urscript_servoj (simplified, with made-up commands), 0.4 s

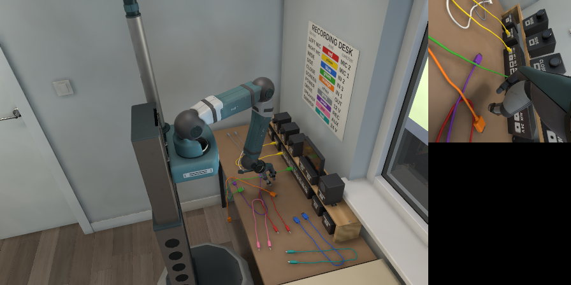R joints -20 78 120 -62 -36, 436 128 49, 30 -27 -91, 67 75 0, 17, tips 15 25 125, 15 69 126, 6 43 74. Torso joints 804. Base. Camera 13 -998 1219, 10 79 -60, 98 -20 -9
servoj([-0.3480, 1.3698, 2.0918, -1.0737, -0.6346])
rq_move(211)
set_thumb([0.015, 0.025, 0.125])
set_index([0.015, 0.069, 0.126])
set_middle([0.006, 0.043, 0.074])
set_torso([0.804])
set_base([0.000, 0.000, 0.0000])

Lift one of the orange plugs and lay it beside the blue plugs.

servoj([-0.3158, 1.3777, 2.1167, -1.1065, -0.6391])
rq_move(210)
set_base([0.000, 0.000, 0.0005])
